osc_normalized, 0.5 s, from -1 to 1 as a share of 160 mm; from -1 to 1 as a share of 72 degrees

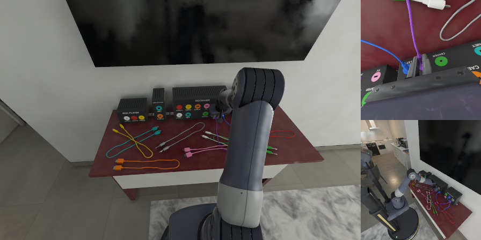R 630 -130 57, 38 -2 -93, 3 100 -1, 11. Base. Head -6 46. Camera 22 145 676, 69 -7 -72, -10 -100 0

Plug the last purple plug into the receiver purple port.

[0.060, -0.011, -0.019, 0.007, 0.000, 0.000, 1.00, 0.000, 0.000, 0.000, 0.000, 0.000]
